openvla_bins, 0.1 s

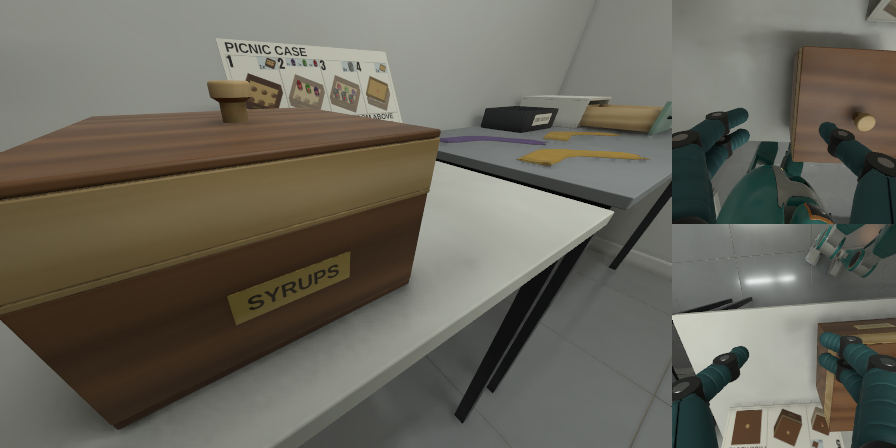R 190 -163 132, -1 86 51, -87 25 -43, 69, tips 0 -44 145, 12 43 146, -12 43 147. L -242 -185 111, 0 86 51, 86 -26 44, 70, tips 0 44 146, 12 -43 147, -12 -43 147. Base. Head 0 30. Camera 988, 0 -87 -50

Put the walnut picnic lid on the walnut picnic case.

137 128 126 128 128 128 141 128 128 128 128 128 128 128 128 128 128 128 128 128 128 128 142 128 128 128 128 128 128 128 128 128 128 128 128 128 128
